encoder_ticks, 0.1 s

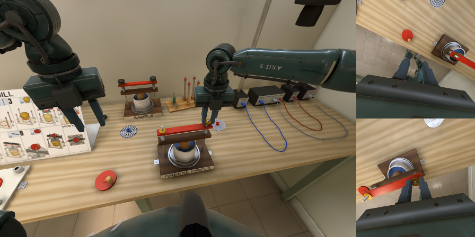R joints 102 23 -99 90 -79 85 -122, 480 -66 217, 1 1 -100, 13 -99 -1, 21. L joints 121 62 -96 125 -66 99 -86, 334 235 315, 0 0 -100, 50 -87 0, 35. Torso joints 492. Base. Head 5 42. Camera 113 7 547, 74 6 -67, 9 -100 0
3209,2311,916,3072,1149,3013,658,21,3427,2754,952,3475,1301,3173,1071,35,492,0,0,2048,2104,2527

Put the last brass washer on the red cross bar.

3205,2311,914,3073,1145,3009,659,19,3427,2754,952,3475,1301,3173,1071,35,492,0,0,2048,2102,2527
